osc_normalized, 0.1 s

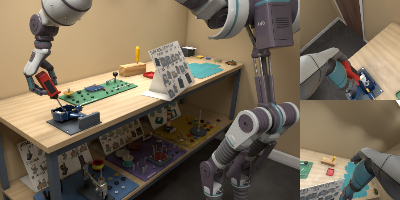R 597 68 567, 0 0 -100, 100 0 0, 119, tips 21 -14 152, 30 130 154, 6 130 155. L 270 874 189, 14 -44 -89, 23 -86 46, 36, tips 21 -29 153, 29 -85 154, 5 -86 154. Base. Camera -923 989 584, 83 -42 -37, -44 -90 3

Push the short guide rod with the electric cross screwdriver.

[0.000, 0.000, 0.000, 0.000, 0.000, 0.000, -1.00, 0.000, 0.000, 0.000, 0.000, 0.000, 0.000, 0.000, 0.000, 0.000, 0.009, 0.003, 0.000, 0.000, 0.000, 0.000, 0.65, 0.000, 0.000, 0.000, 0.000, 0.000, 0.000, 0.000, 0.000, 0.000, 0.000, 0.000, 0.000]
